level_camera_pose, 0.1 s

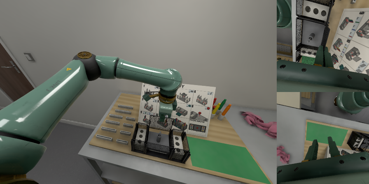R 445 265 118, 0 100 -1, -98 0 -21, 29. L 116 362 303, 0 100 0, 22 0 98, 2. Base. Camera 546, 0 56 83, 100 0 0
R611566280500600499402500479029 L529591326500600500522500598002 B500500500

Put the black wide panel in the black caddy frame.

L529601326500600500522500598000
